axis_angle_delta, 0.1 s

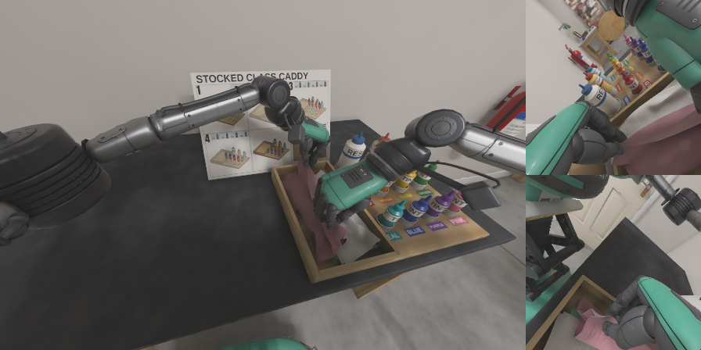R 352 -191 83, 1 0 -100, -9 100 0, 0, tips 15 35 124, 20 49 125, 4 47 125, -13 47 122, -28 49 110. L 526 -201 104, 10 -9 -99, -8 99 -10, 0, tips 15 -39 126, 23 -52 126, 4 -51 126, -12 -47 122, -28 -49 109. Base. Head -9 31. Camera 183 -14 400, 71 -13 -69, -15 -99 3

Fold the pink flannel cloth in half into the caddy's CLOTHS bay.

right position: 0.1 -0.5 -0.3; rotation: -0.96 0.27 0.10 0.1; thumb: 0.1 1.8 -0.6; index: -0.1 -0.9 -0.3; middle: 0.0 -0.4 -0.2; ring: 0.0 0.0 0.0; little: 0.0 0.0 0.0
left position: 0.1 -0.5 -0.6; rotation: -0.69 -0.73 -0.01 0.7; thumb: 0.2 -2.4 -0.9; index: -0.2 1.2 -0.4; middle: 0.1 0.7 -0.4; ring: 0.0 -0.1 0.0; little: 0.0 0.1 0.0
base: 0.0 0.0 0.0
